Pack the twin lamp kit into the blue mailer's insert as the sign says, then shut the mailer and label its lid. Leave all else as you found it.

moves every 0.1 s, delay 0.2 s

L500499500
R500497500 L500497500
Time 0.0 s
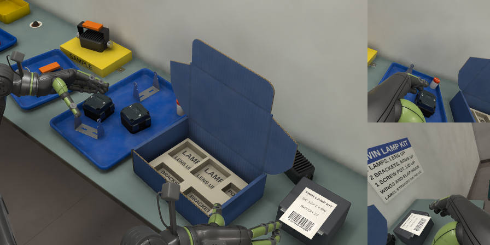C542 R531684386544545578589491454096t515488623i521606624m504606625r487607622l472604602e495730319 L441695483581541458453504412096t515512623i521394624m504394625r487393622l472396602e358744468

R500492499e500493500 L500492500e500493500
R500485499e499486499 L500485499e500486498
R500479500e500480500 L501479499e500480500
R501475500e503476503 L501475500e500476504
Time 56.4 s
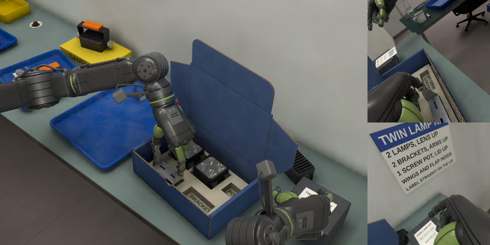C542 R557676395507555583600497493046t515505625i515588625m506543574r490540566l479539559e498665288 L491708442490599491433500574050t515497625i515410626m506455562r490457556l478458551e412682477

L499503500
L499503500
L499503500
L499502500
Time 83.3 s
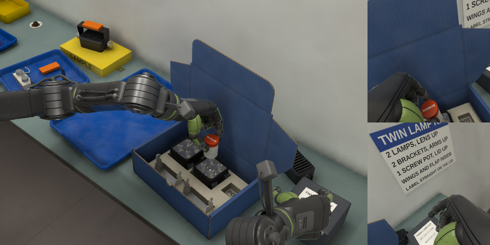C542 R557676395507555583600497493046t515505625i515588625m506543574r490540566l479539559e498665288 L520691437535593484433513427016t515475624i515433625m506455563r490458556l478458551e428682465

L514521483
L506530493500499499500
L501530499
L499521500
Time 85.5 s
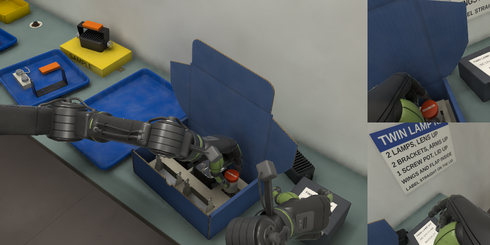C542 R557676395507555583600497493046t515505625i515588625m506543574r490540566l479539559e498665288 L528708429535593486435513425016t515475624i515433625m506455563r490458556l478458551e432689455

L499502501
L499502501
L499503501
L499503500
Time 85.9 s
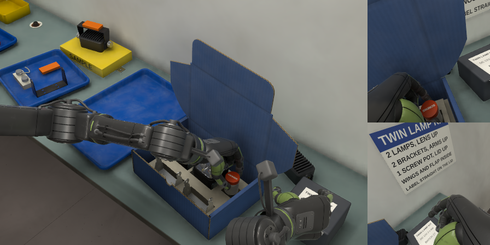C542 R557676395507555583600497493046t515505625i515588625m506543574r490540566l479539559e498665288 L528709429535593486435513425016t515475624i515433625m506455563r490458556l478458551e432689455

L499502500
L499501500
hold
Lt502490498r500499500
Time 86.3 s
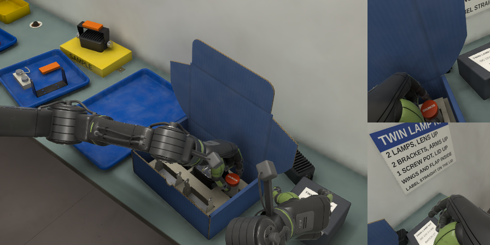C542 R557676395507555583600497493046t515505625i515588625m506543574r490540566l479539559e498665288 L529711429535593486435514425016t515475624i515433625m506455563r490458556l478458551e431690455

hold
hold
L498501500500500501500
L498503500
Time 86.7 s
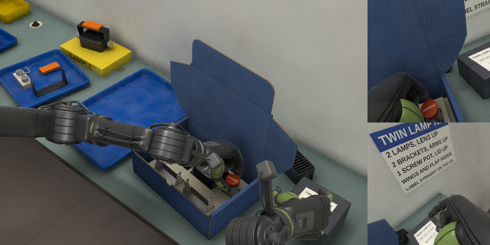C542 R557676395507555583600497493046t515505625i515588625m506543574r490540566l479539559e498665288 L529711429535593486435513425016t515475624i515433625m506455563r490457556l478458551e431690455

L499505500e501498500
L499507500500500501500
L499506501
L499504500
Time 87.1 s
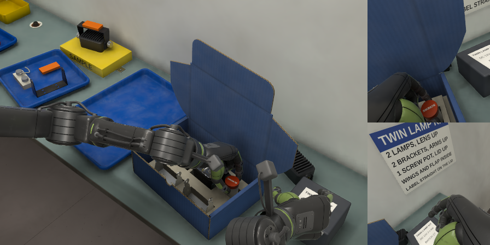C542 R557676395507555583600497493046t515505625i515588625m506543574r490540566l479539559e498665288 L528713429534593486435513425016t516475624i515433625m506455563r490457556l478458551e431690455

hold
hold
hold
Re499511504
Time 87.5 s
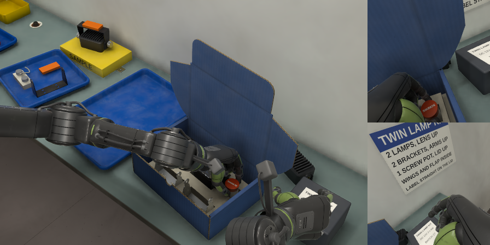C542 R557676395507555583600497493046t515505625i515588625m506543574r490540566l479539559e498665288 L528715429533593486435512425016t516475624i515433625m506455563r490457556l478458551e431690454

Re497522507
R498499501e496524508
Re496523510 Lt500490498i502511497
R499498501e495524512
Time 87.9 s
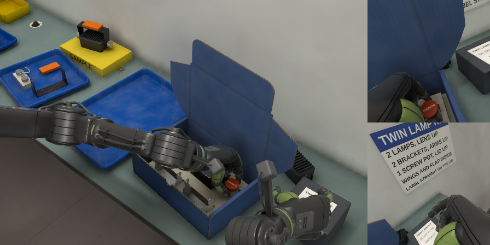C542 R557676395507555583600497493046t515505625i515588625m506543574r490540566l479539559e497672290 L528715429533593486435512425016t516475624i515433625m506455563r490457556l478458551e431690454

Re494525513
Re493526515
R499498500500500499500e493525517
Re492524519
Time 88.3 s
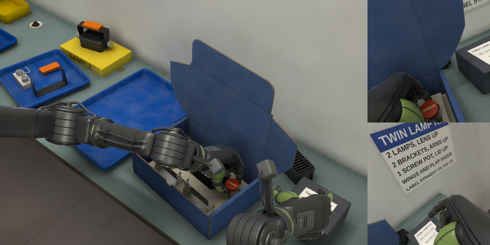C542 R557676395507555583600497493046t515505625i515588625m506543574r490540566l479539559e494683295 L529715429533593486435512425016t515475624i516433625m506455563r490457556l478458551e431690454

Re493520518
hold
hold
hold
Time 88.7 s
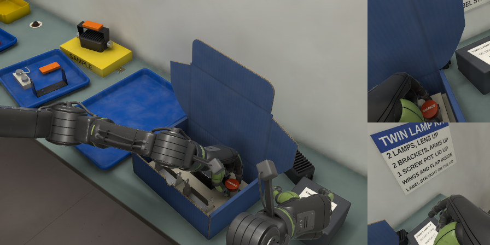C542 R557676395507555583600497493046t515505625i515588625m506543574r490540566l479539559e492691301 L529715429533593486435512425017t515475624i516433625m506455563r490457556l478458551e431690454

Rt500489500i500512500 Lt500494499i500506499
Rt500483498i500517498 Lt500499500i500501500
Ri500514498 Lt500502500i500498500
Lt500504500i500496500
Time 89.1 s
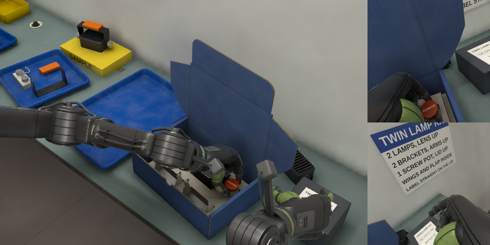C542 R557676395507555583600497493062t515495625i515599625m506543574r490540566l479539559e492691301 L529715429533593486435512425017t515476624i515432626m506455563r490457556l478458551e431690454

Lt500504500
Lt500502500i500497500m500500501
Li500498500m500501505r500500503l500501501
Li500498500m500501506r500502506l501502505
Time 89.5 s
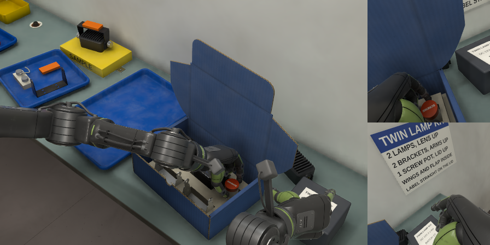C542 R557676395507555583600497493072t515488623i515606624m506543574r490540566l479539559e492691301 L529715429533593486435512425023t515480624i515428625m506455563r490457556l478458551e431690454

Lm500500506r500501504l500502504
L498496500m500500506r500502505l501502506
L496491498m500501505
L493485496r500502503l501500504
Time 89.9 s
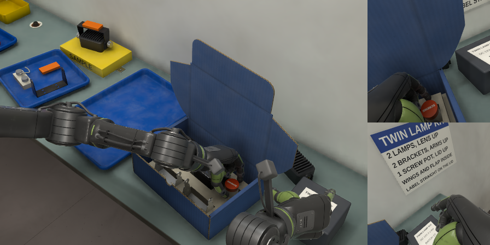C542 R557676395507555583600497493072t515488623i515606624m506543574r490540566l479539559e492691301 L528715429533593486435512425024t515480624i515426625m506456570r490459562l478461556e431690454

L489480492r500500502
L484475487m500500501r500500502l500500501
L481472485
L479472485e504493501
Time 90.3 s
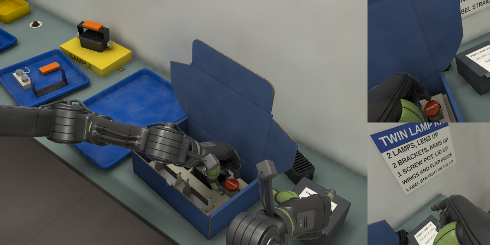C542 R557676395507555583600497493072t515488623i515606624m506543574r490540566l479539559e492691301 L525708426533593486435512425023t515480624i515426626m506457573r490460565l479461559e432689455

L477475492498499498500e499495506
L473480505496497494500
L470487520495496491500
L467493532493495489500
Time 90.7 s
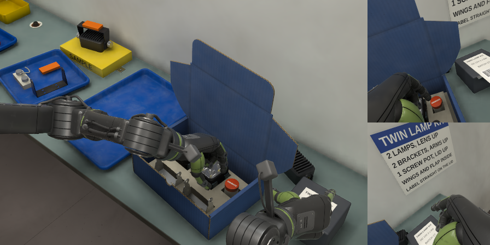C542 R557676395507555583600497493072t515488623i515606624m506543574r490540566l479539559e492691301 L514696422538591485437513423023t515480624i515426626m506457574r490460566l478461560e430688458

L466496538491494488500
L467495540492493487500e448512528
L470493541493492487500e448507525
L473491542493491488500e450503522
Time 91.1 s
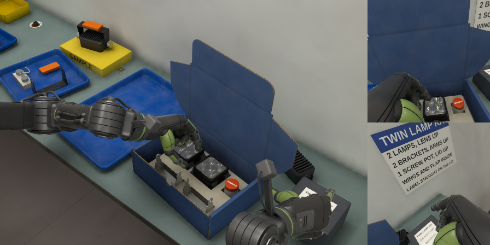C542 R557676396507555583600497493072t515488623i515606624m506543574r490540566l479539559e492691301 L502693435553582479446514417023t515480624i515426626m506457574r490460566l478461560e416694467

L476490543493491488500
L477488544493490488500
R498499502501500500500 L478488544493489489500
R496498506502498499500 L479488544494489489500e460492510
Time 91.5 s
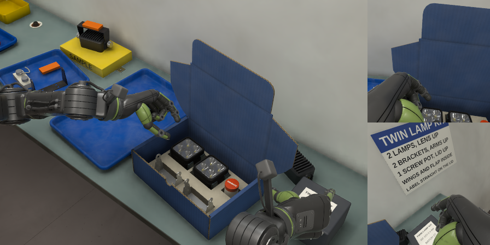C542 R557676395507555583600497493072t515488623i515606624m506543574r490540566l479539559e492691301 L490688457572567480462514408023t515480624i515426626m506457574r490460566l478461560e388695478

R495499512504496499500 L479487543494490489500
R493501520506494498500 L480487542494490489500
R493502527506494498500 L486489539495490490500
R498503528505495498500 L496492533496492493500
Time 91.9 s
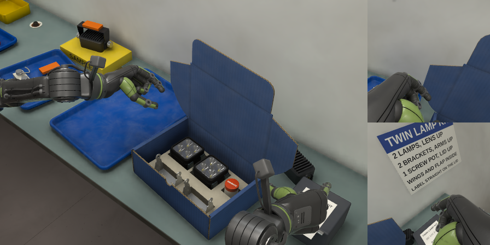C542 R555676401503550587600495499072t515488623i515606624m506543574r490540566l479539559e491692304 L482682476584552487479509403023t515480624i515426626m506457574r490460566l478461560e371691481

R505502527504496498500 L507494524498495496500e503499501
R509501524 L517497516499498498500e515502501
R509499518 L520498510e519504499
R507499512 L515499505e515503499
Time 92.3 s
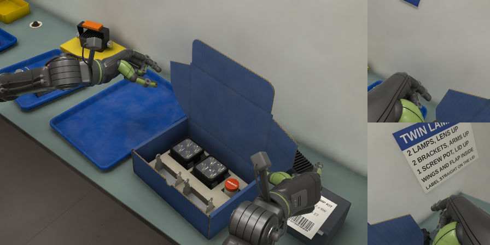C542 R556677413499545589600493505072t515488623i515606624m506543574r490540566l479539559e491693311 L483679487589546492487506401023t515480624i515426626m506457574r490460566l478461560e369691481

R504498506 L507498502
hold
L500498499
hold
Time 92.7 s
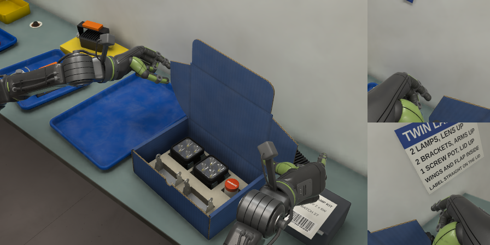C542 R558677418499545589600493505072t515488623i515606624m506543574r490540566l479539559e493692317 L489680490589545492487506401023t515480624i515426626m506457574r490460566l478461560e375692481

hold
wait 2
R500499498 L499499498
R500499497
L500499498
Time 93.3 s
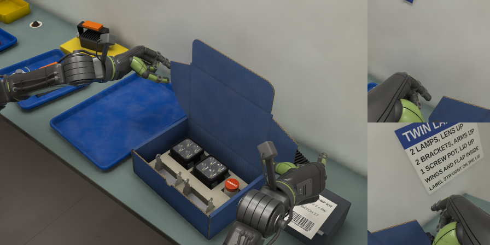C542 R558677418499545589600493505072t515488623i515606624m506543574r490540566l479539559e493692317 L489680490589545492487506401023t515480624i515426626m506457574r490460566l478461560e375692481

hold
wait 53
Lt500507500i503496500
Lt497519501i504487501
Lt497516502i505487501
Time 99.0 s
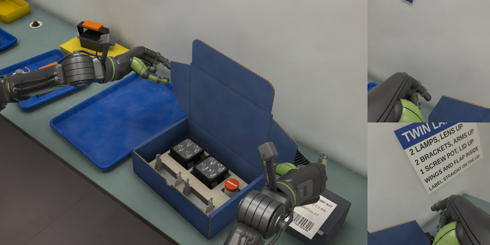C542 R559677417499545589600493504072t515488623i515606624m506543574r490540566l479539559e493692317 L489680490589545492487506401024t515480624i515426626m506457574r490460566l478461560e376692481

Lt497513501i503487500
Lt497513498i502487498
Lt498514497i501487498
Li501487497
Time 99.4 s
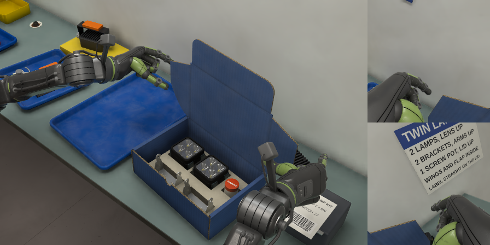C542 R559677417499545589600493504072t515488623i515606624m506543574r490540566l479539559e493692317 L489680490589545492487506401051t511499626i521410626m506457574r490460566l478461560e376692481

Li501487497
Li501488496
Li501491497
Li501493497
